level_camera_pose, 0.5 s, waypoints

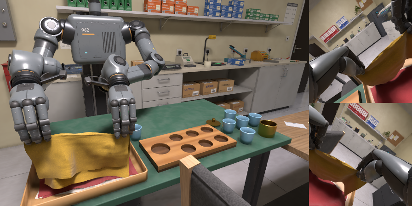R -256 214 371, 21 93 -29, 43 -35 -83, 0, tips 17 41 122, 24 57 123, 6 57 124, -13 53 121. L -92 237 434, 8 94 -34, -34 35 88, 0, tips 16 -40 125, 24 -53 126, 6 -53 125, -13 -48 121. Base. Camera 381, 0 34 94, 100 -1 0
R436553343521593471543465417000t500500500i500500500m500500500r500500500 L477559358508594466466535588000t500500500i500500500m500500500r500500500 B500500500

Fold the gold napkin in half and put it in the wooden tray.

R436554341t501504499i500497499m500499500 Lt502485495i499511496m500504498r499500500
